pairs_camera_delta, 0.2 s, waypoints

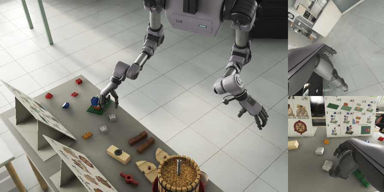R -184 63 1719, 19 97 16, -96 22 -18, 47, tips 15 16 124, 23 78 125, 5 78 125, -11 40 66, -27 38 60. L 515 120 1517, 20 66 72, -72 -40 56, 96, tips 15 12 123, 26 -105 124, 5 -106 125, -16 -106 122, -40 -102 103. Base. Camera 1212, -5 -76 -65

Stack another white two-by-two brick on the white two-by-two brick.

R: position x=+6 y=+21 z=-2 rotation rx=-0.1 ry=-0.3 rz=-0.3 grip=+1 thumb thumb_x=+0 thumb_y=+0 thumb_z=+0 index index_x=+0 index_y=+0 index_z=+0 middle middle_x=+0 middle_y=+0 middle_z=-1 ring ring_x=+0 ring_y=+0 ring_z=+0 little little_x=+0 little_y=+0 little_z=+0 | L: position x=+0 y=+0 z=+0 | base forward=+0 left=+0 turn_left=+0.0
